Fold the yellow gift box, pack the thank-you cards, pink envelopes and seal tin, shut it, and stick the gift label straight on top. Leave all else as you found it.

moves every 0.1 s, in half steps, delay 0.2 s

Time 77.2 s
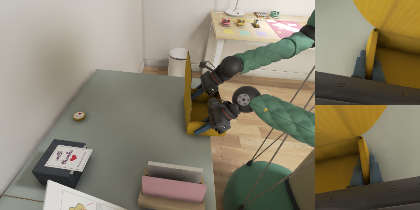C541 R542645425434575504505498600010e689590479 L540645372435576503505501600009e669595287

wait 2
R507506496500500500490 L501500501
R508500497 L499490504
R501494499501502501500 L482486507499502501500
R490488499501504501500 L461486512500504503500e455504506
R467488502501504501500 L439492513501504501500e436504511
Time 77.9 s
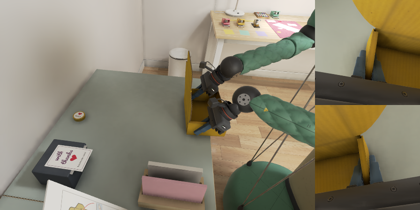C541 R543645425435576504505499600009e690590479 L540645372435576502505501600009e669595287

R446492503501504501500 L425496514500504500500e428506519
R434496505500504500500 L418498515500502500500e424506526
R436498505500504500500 L427498515500502500500
R456502505 L449502512
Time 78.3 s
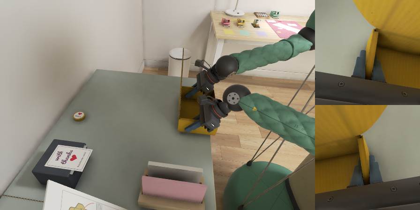C541 R535644427435575509511499599009e685592475 L530643375435575507512501599009e658595286

R479506502500502500521 L472506509499500501521
R494504497
L499500501
hold
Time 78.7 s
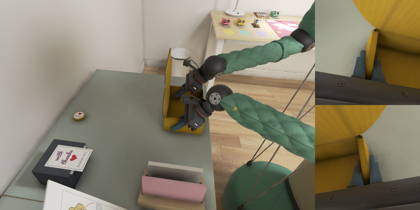C541 R525645429435575510514499599009e677593473 L518645377435576508514501599009e648596288

hold
L500500500500500500500
hold
hold
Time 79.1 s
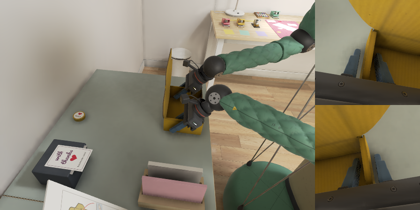C541 R525645428435576510514499599030e676593472 L518645377435576508514502599030e648596289

hold
R513474498e503496511 L506488497
R525446497e513494518 L511476497
R537418494e521492521 L517462497
